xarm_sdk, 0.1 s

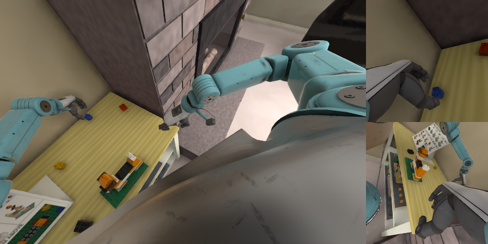R 341 -121 831, 0 0 -100, 34 94 0, 30, tips 16 16 107, 16 78 108, 6 43 74. L 693 226 776, 0 0 -100, -98 22 0, 56, tips 15 -11 124, 23 -82 126, 7 -82 125. Base. Camera 138 -34 1304, 40 -25 -88, -53 -85 0
right.set_servo_cartesian([340.8, -120.8, 831.3, 180.0, 0.0, 160.0])
right.set_gripper_position(261)
right.move_thumb(15.7, 16.0, 107.1)
right.move_index(16.1, 77.9, 107.6)
right.move_middle(5.7, 43.2, 73.8)
left.set_servo_cartesian([692.7, 225.6, 776.3, -179.7, -0.1, -102.7])
left.set_gripper_position(494)
left.move_thumb(15.4, -11.3, 124.3)
left.move_index(23.3, -81.9, 125.6)
left.move_middle(6.7, -82.2, 125.5)
base.move(0.0, 0.0, 0.0)

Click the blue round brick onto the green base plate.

right.set_servo_cartesian([341.0, -120.6, 831.1, 180.0, 0.0, 160.0])
right.set_gripper_position(265)
right.move_thumb(15.8, 16.0, 107.2)
right.move_index(16.0, 78.6, 107.6)
right.move_middle(5.7, 43.2, 74.0)
left.set_servo_cartesian([692.4, 227.0, 764.3, -179.7, -0.1, -106.7])
left.set_gripper_position(403)
left.move_thumb(15.4, -17.3, 124.3)
left.move_index(24.3, -77.9, 125.6)
left.move_middle(6.7, -77.2, 125.5)
